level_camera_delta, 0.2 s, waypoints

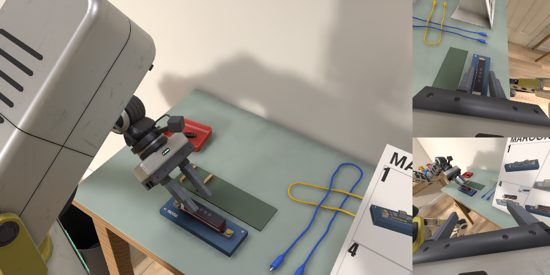R 148 560 204, -14 41 90, 99 0 15, 110. L -36 687 560, 63 61 -48, -60 0 -80, 32. Base. Camera 759, -2 69 73, 100 3 0

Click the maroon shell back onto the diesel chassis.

R500500500 L471464521500500500500 B500500500
